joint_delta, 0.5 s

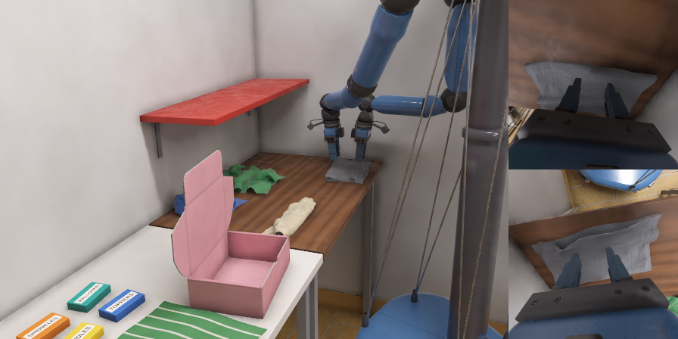R joints -15 -7 99 1 -86 -5, 401 -127 67, 10 4 -99, -35 94 0, 47. L joints -34 34 42 5 -79 -127, 501 -91 66, -9 -4 -99, 34 -94 0, 44. Torso joints 817. Base. Camera -588 1535 642, 66 -69 -31, -73 -68 -5

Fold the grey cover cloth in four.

R499499508500493501500 L500494519500488501500 T464 B500500500
